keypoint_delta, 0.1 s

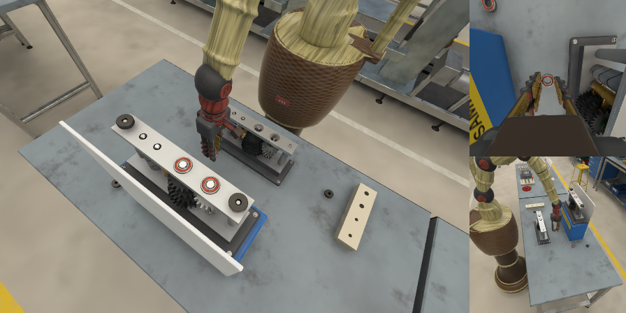R -24 589 372, 0 100 -1, 58 1 81, 30. Base. Camera 675, 7 86 51, 100 -8 0

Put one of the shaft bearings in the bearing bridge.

R520451499518501525483500476 B500500500
